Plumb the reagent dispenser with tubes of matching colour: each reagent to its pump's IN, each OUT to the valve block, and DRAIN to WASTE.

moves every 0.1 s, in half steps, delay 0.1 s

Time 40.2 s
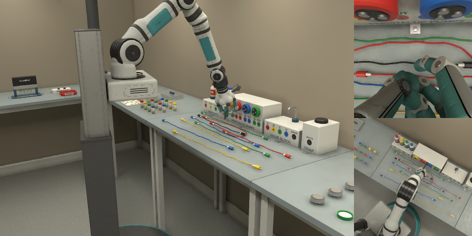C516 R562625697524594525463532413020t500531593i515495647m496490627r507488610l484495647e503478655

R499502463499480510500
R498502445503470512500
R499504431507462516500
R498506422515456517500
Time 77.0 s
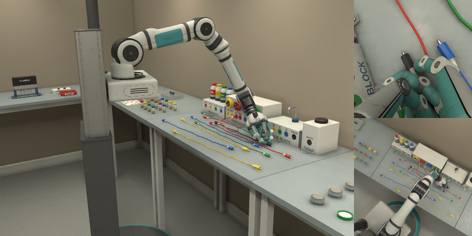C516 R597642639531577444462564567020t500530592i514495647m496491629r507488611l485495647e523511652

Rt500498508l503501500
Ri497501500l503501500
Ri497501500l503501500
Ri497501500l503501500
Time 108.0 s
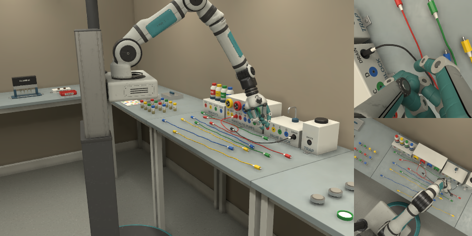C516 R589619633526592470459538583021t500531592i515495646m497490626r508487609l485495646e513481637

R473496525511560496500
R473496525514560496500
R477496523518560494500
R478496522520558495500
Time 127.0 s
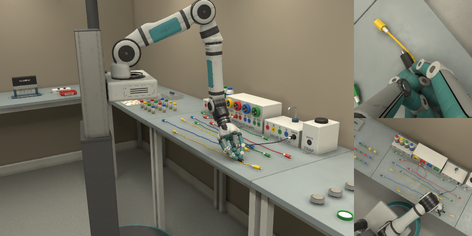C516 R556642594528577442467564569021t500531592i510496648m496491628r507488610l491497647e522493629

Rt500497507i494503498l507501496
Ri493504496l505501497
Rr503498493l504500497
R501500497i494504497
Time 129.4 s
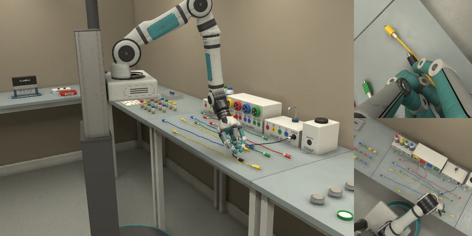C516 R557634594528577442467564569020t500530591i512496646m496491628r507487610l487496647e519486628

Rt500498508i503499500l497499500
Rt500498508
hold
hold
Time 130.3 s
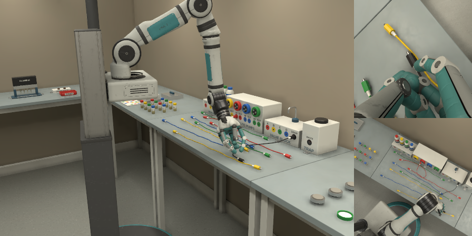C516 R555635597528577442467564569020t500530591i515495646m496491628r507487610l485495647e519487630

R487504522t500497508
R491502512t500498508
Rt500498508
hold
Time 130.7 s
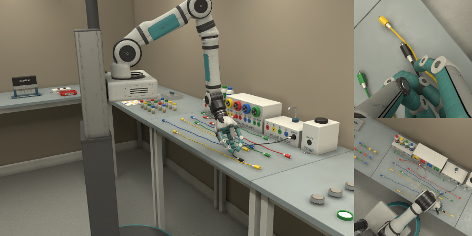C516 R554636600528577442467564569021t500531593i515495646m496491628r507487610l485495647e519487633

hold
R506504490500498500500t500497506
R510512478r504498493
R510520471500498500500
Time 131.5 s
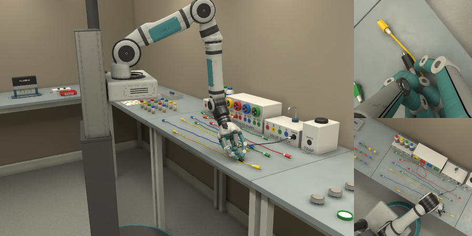C516 R557642594528577442466564569020t500530592i515495646m496491628r507487610l485495647e522493628

Rt500498508
hold
hold
Rt500497507i496501500l504501500
Rt500497506
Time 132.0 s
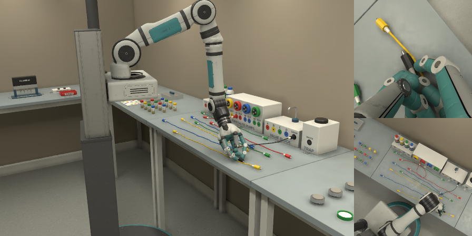C516 R557642594528577442466564569020t500531592i515495646m496491629r507488611l485495647e523494628

hold
Ri496501500l504501500
Rt500497507
Rt500498508i497501500l504501500
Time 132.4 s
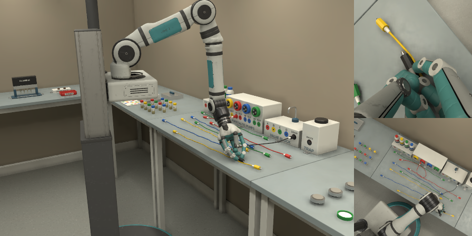C516 R557642594528577442466564569020t500530592i511496647m496491628r507487611l489496647e523494628

Ri497501499
Rt500498508i497502499l504501499
Rl504501499
Rl505501499
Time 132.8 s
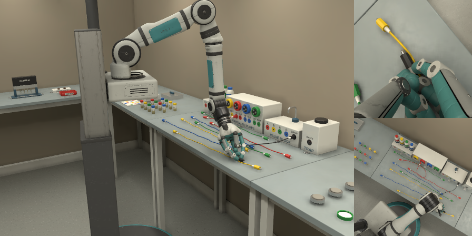C516 R557642594528576442466564569020t500531592i510497648m496491629r507488611l491497648e523494628

Rt500497506i497502499l506502497
Rl506502496
Ri496502499l504501498
hold
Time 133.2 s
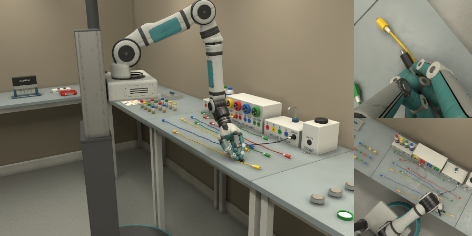C516 R557642594528576442466564568020t500530592i510497648m496491629r507487611l492498647e522494628

R499498498
R499496498
R499494498
R499490498
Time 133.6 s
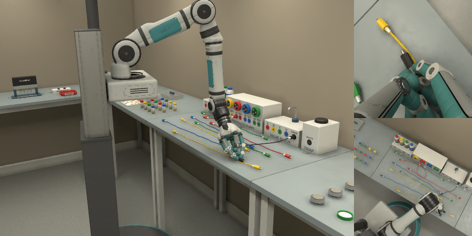C516 R557641594528577442466564569020t500530592i510498649m496491628r507487610l492498648e522493628

R499484498
R499478498t500498508i498498499l499499500
R499474498t500497507i498497499l497498501
R499474498t500497506i498495499l497497501
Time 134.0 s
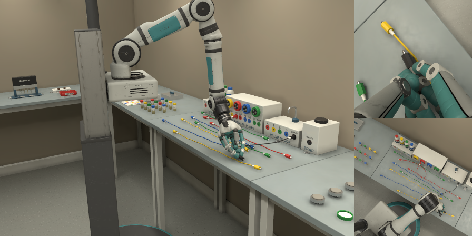C516 R557637594528577442466564569020t500530592i509497648m496491629r507488611l491497648e520489628

R499476498t500497506i498499498l499499499
Ri499501499l502501498
Ri500503499
R497498499t500498508
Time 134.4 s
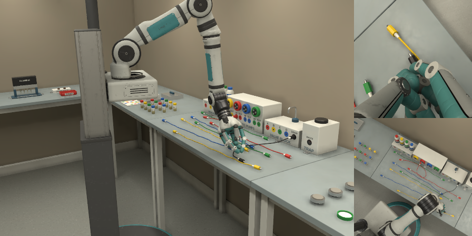C516 R557634594528577442466564569020t500530591i507496647m496491628r507487611l491497647e519487627

Rt500498508
Rt500498508i504499500l496499500
hold
R499500498t500498507
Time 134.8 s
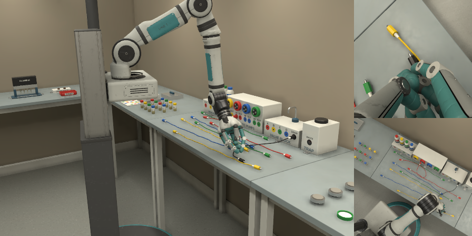C516 R557634594528577442466564569020t500530592i510496646m496491629r507488611l489496646e519487628

Rt500497506i504499500l496499500
Ri504499500m495496494l496499500
hold
Ri503499501
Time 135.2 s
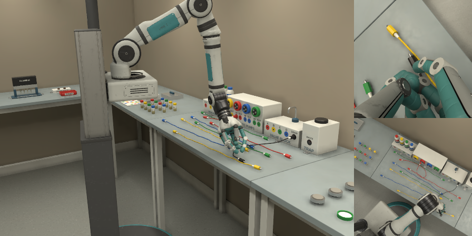C516 R557634594528577442466564569020t500530591i514495646m496491629r507487611l485495646e519487628

hold
Rt500498508
hold
Rt500498508
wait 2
R495502512502504499500t500497506
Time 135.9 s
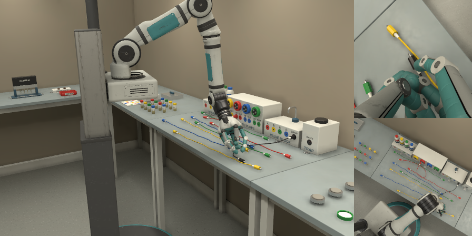C516 R557634594528577442466564569020t500530592i515495647m496491629r507488611l485495646e519487628

R493506527502510499500t500497506r504498493
R491512543500518500500
R490516553500524500500
R489522548500522500500
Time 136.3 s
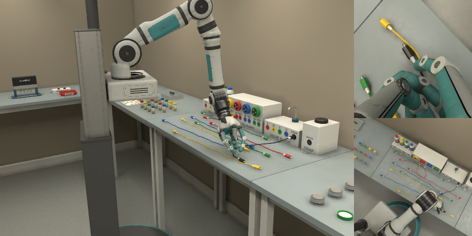C516 R556637602522577440475564572020t500530592i515495647m496491629r507487611l485495646e519490635

R491524536500516500500t500498508
R496522516
R499520498500500500500t500498508
R499512479500490500500
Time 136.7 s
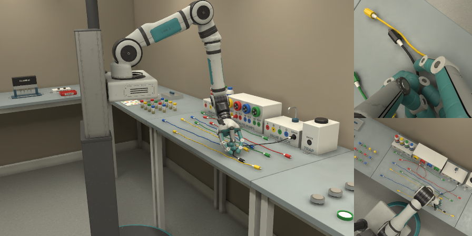C516 R555642606518576438479565573020t500530593i515495647m496491629r507487611l485495646e521495639

R502504468500484500500
R503498466503482501500t500497506
R505498465502484499500t500497506i501501500l500500501
R506500464500486500500
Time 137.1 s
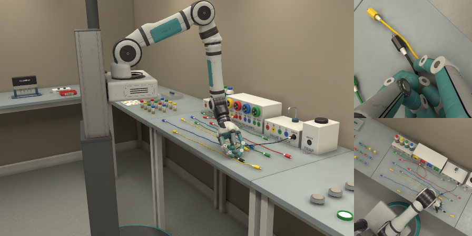C516 R556642600525577441471564571020t500530592i515495647m496491629r507488611l485495646e522494634

R508500467500488500500
R508498470500490500500
R506496475500492500500t500498507l499501499
R504496484t500498508
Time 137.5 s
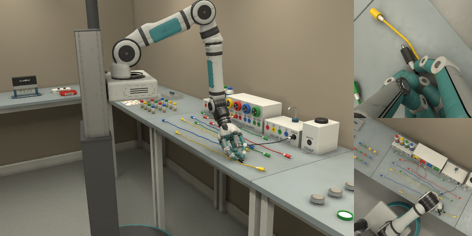C516 R558642594529577443465564569020t500530592i515496646m496491629r507487611l485495647e523494628

hold
Ri500499500l500499500
hold
Rt500497506
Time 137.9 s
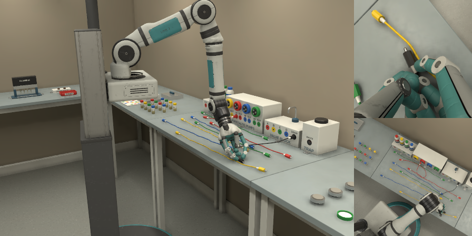C516 R558642593529577443465564568020t500530592i515495646m496491629r507488611l484495646e523494627

hold
Rt500497506
R498498497
R494498494
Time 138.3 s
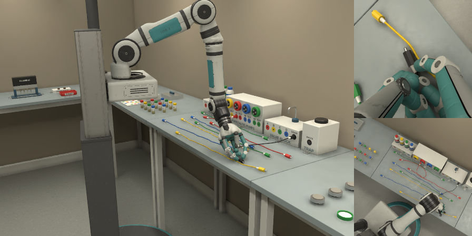C516 R558642593529577443465564568020t500530592i515495646m496491629r507487611l484495646e523493627

R493500492t500498507
Rt500498508
hold
hold
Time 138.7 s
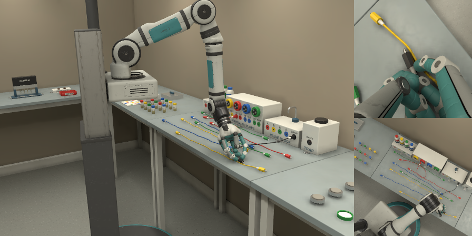C516 R557642592529577443465564569020t500530593i515495646m496491629r507487611l484495646e523494627

Ri497501500l503501500
Rt500497506
R499498498t500497506l503501500
Ri497502500l503501500
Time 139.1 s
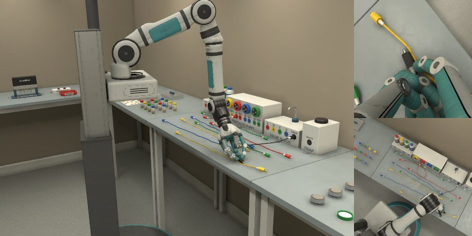C516 R557642592529577443465564568020t500530592i513495647m496491629r507487611l487495646e523493627

Ri497502500l503501500
Rt500498507i497502500l503501500
Ri497502500l503501500
Rt500498508i497502500l503501500
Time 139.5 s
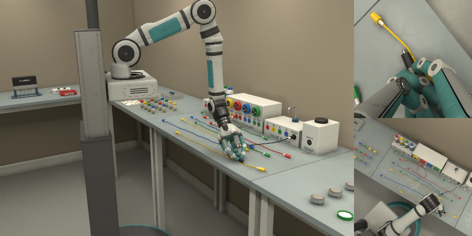C516 R557642592529577443465564568020t500530592i511496647m496491629r507487611l490496647e523493627

Ri496502500l503501500
Ri497502499
Ri495503498l503502499
Rt500497506i493505496l505502498
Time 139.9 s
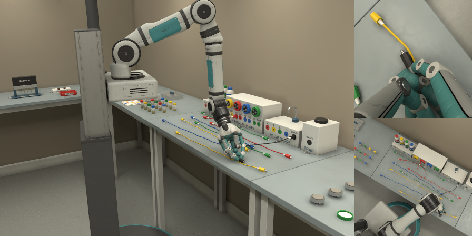C516 R557642592529577443465564568020t500530592i510496648m496491629r507488611l491497647e522493627

Rt500497506i493506496l505503498
Rl506502497
R500498500i494507495
R500498500t500498507i494507496l505500497
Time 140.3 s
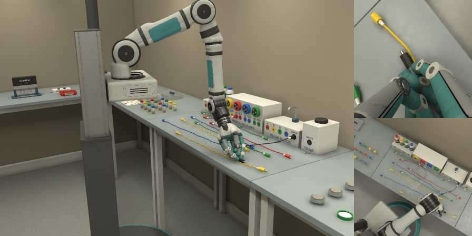C516 R557642592529577443465564568020t500530592i510497648m496491629r507487611l491499648e522493627

R499496498
R499490498
R499484498
R497478499
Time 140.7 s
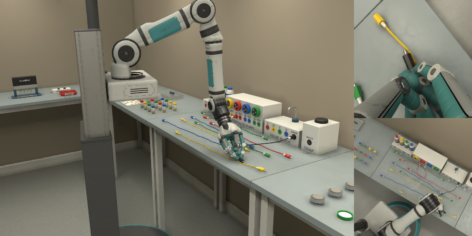C516 R558640592529577443465564568020t500530593i506503646m496491629r507487611l493498646e522491627

R497476499t500498507i501495501l499499500
R499474498t500498506
R499476498
hold
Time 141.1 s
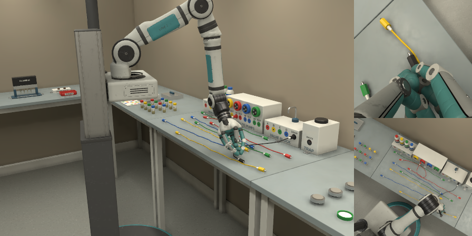C516 R557634592529577443465564569020t500530592i507498647m496491629r507487611l492497646e519487626

hold
Rt500498507
R499498498t500498507
Rt500498508i503499501l496499501
hold
Ri503499501
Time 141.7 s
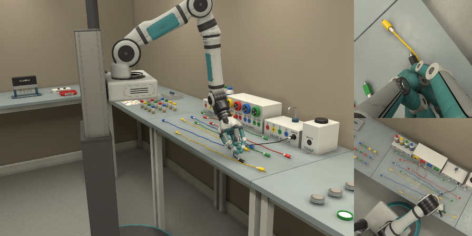C516 R557634592529577443465564568020t500530594i509497647m496491629r507487611l491497647e519486626

Ri503499500l497499500
Rt500497506i503499500l497499500
Rt500497505i503499500l497499500
Rt500497506i503499500l497499500
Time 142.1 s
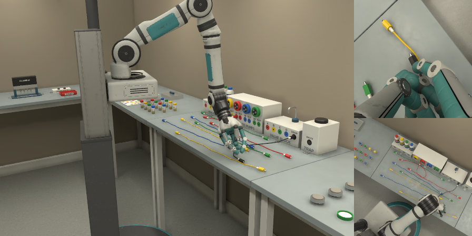C516 R557634592529577443465564568020t500530592i512496647m496491629r507488611l487496647e519486626

Ri503499500
Ri503499500
hold
Rt500498508
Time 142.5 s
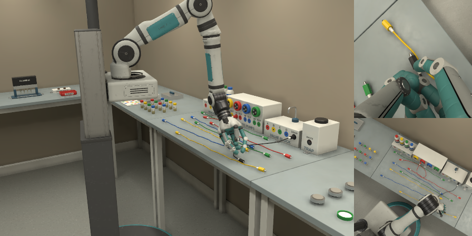C516 R557634592529577443465564568020t500530592i515495647m496491629r507487611l485495647e519486626

hold
Ri500500499
R496500500
R484504507t500497506
R470512513500496500500
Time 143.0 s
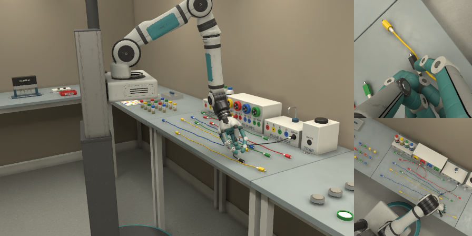C516 R557635593529577443465564569020t500530592i515495646m496491629r507488611l485495647e519487627

R460520519t500497506
R456528519500496500500
R468530512t500498507
R482528501500498500500
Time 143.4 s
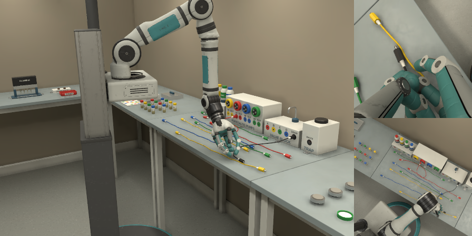C516 R548640597530577443463564567020t500530592i515495646m496491629r507487611l485495647e521491631

R484516489t500498508
R476504479
R471498475
R475494478i500500501l500502499
